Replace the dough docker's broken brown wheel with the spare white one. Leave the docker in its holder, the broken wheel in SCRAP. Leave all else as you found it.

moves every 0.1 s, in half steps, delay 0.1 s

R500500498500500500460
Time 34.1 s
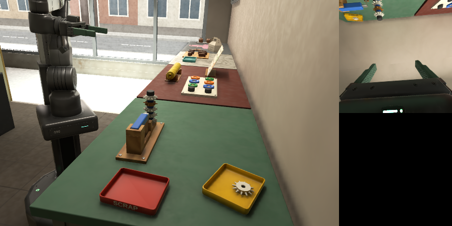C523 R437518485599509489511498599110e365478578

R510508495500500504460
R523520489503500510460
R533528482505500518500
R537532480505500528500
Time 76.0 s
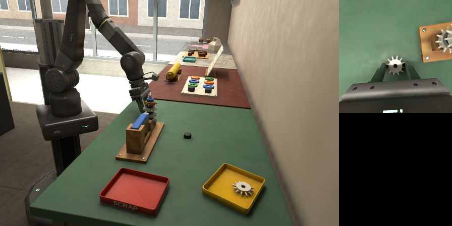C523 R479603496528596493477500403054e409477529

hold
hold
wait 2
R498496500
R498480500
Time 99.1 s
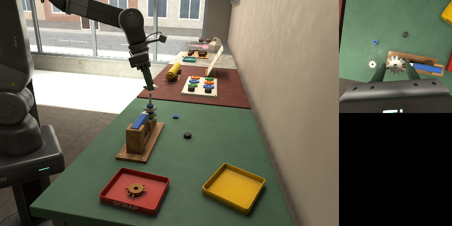C523 R485562462529596502508500400054e382471454

R496500500
hold
R498500500
hold
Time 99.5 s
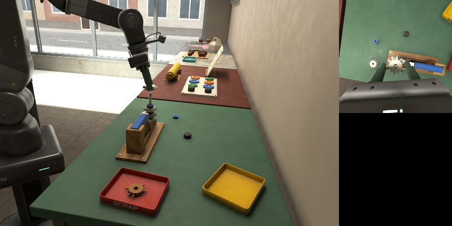C523 R484562463529596503508500400054e382471454

hold
R498498498
hold
hold
R500498496
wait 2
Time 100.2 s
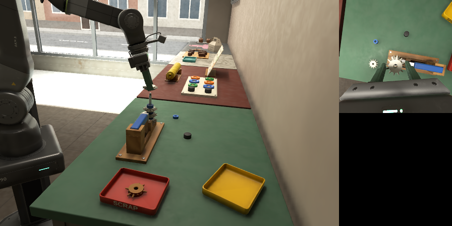C523 R485562462529596503508500400054e382471454

hold
R498514500
R498528498
R498536498
R498534498
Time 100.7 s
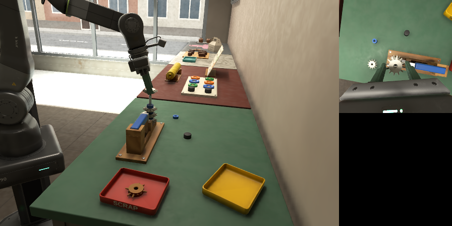C523 R485567462529596503508500400054e383472454

R498534498
R498536498
R498532498
R498524498498500500500
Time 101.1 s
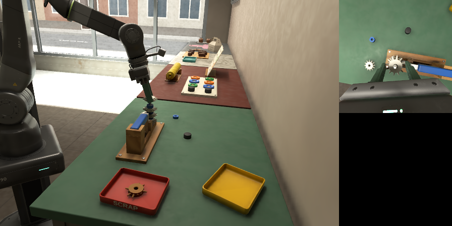C523 R485574462529596503508500400054e387472455

R498516498
R498510498
hold
hold
